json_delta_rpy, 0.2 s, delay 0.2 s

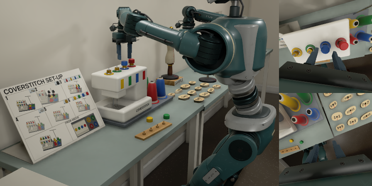R 361 -323 299, 1 0 -100, -18 -98 0, 46. L 558 -5 301, 1 0 -100, -44 -90 -1, 46. Base. Camera -335 1295 599, 50 -81 -30, -85 -53 0

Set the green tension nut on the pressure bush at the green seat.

{}
